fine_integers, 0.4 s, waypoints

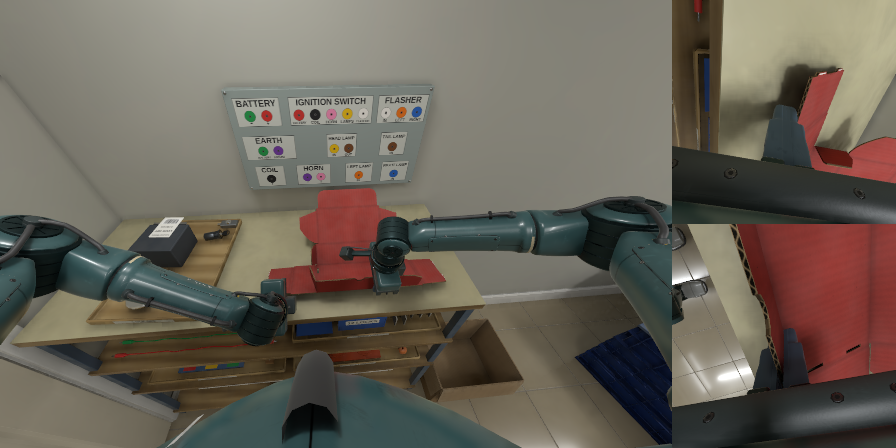R 441 -135 45, 15 0 -99, 99 1 15, 3. L 438 108 22, 65 1 -76, 76 0 65, 0. Base. Camera 113 -6 553, 75 -6 -66, -7 -100 0
44085,-13502,4473,21359,21497,1645,255,43802,10757,2167,18111,18192,6836,0,0,0,0

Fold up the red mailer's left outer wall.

43140,-13536,1636,19722,19896,4372,0,43769,10718,2232,18042,18277,6859,21,1,5,0
